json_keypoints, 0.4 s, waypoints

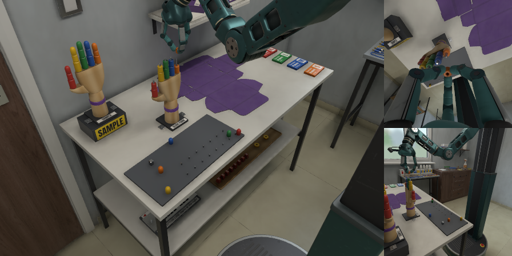R 603 -51 315, -1 0 -100, -78 -62 0, 12, tips 0 -14 151, 11 7 151, -13 8 152. Base. Camera -147 542 790, 57 -49 -66, -66 -75 -1
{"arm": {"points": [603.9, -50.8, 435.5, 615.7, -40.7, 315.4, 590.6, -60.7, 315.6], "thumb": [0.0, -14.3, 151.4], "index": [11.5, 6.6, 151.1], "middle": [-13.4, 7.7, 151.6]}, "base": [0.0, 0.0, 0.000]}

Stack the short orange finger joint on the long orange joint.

{"arm": {"points": [620.7, -53.4, 429.7, 629.2, -47.4, 309.8, 613.1, -59.3, 309.7], "thumb": [0.0, -3.7, 146.2], "index": [-2.7, -1.3, 142.9], "middle": [1.4, -0.6, 143.3]}}
